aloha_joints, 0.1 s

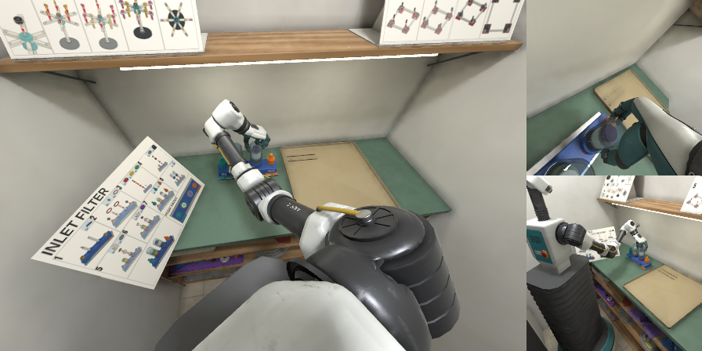R joints 44 6 66 -35 -111 87, 534 -388 153, 0 0 -100, -22 -97 0, 51, tips 14 13 124, 24 79 126, 6 78 125, -10 43 56, -22 42 51. Torso joints 392. Base. Head -38 50. Camera 59 -51 669, 49 -39 -77, -62 -79 1
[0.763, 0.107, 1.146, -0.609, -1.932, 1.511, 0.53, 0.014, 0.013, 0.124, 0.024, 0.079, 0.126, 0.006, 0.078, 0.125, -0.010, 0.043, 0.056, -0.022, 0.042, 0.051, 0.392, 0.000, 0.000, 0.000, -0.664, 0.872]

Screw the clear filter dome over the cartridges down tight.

[0.771, 0.110, 1.136, -0.604, -1.932, 1.503, 0.37, 0.016, 0.020, 0.124, 0.023, 0.076, 0.125, 0.006, 0.075, 0.125, -0.010, 0.043, 0.056, -0.022, 0.042, 0.051, 0.392, 0.000, 0.000, 0.000, -0.664, 0.872]
